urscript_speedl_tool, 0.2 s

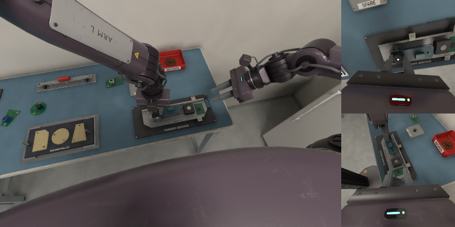R 162 488 330, -72 69 3, 5 0 100, 28. L -58 548 295, 0 100 0, 100 0 -5, 26. Base. Head -14 62. Camera 614, 0 89 46, 100 0 0

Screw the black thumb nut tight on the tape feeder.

speedl(in_tool([0.000, 0.000, 0.000, 0.00, 0.00, 0.00]), a=5) # right
rq_move(191) # right
speedl(in_tool([0.000, 0.000, 0.000, 0.00, 0.00, 0.00]), a=5) # left
rq_move(157) # left
set_base([0.000, 0.000, 0.00])
set_head([0.00, 0.00])
